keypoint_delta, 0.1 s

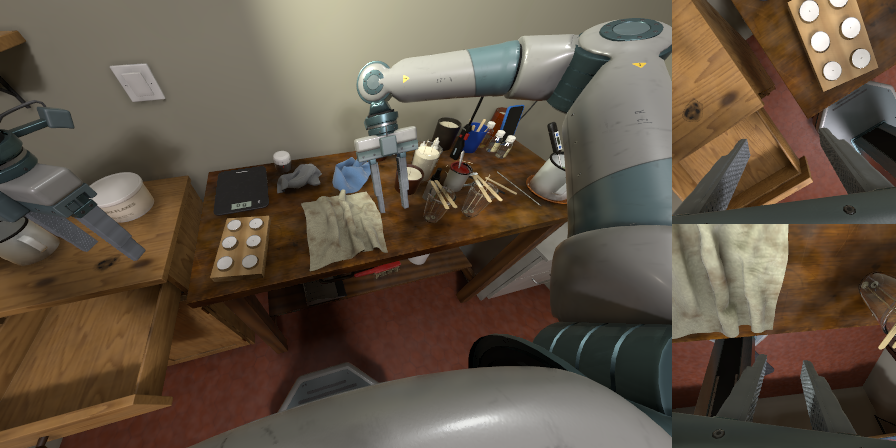R 140 390 383, 22 85 -48, 98 -19 11, 45. L -403 335 223, -1 100 0, 98 1 -18, 90. Base. Head -14 50. Camera 676, 0 77 64, 100 0 0

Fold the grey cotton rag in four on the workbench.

R495508503497502504497498494 L525506513500499488506502510 B500500500 E500500
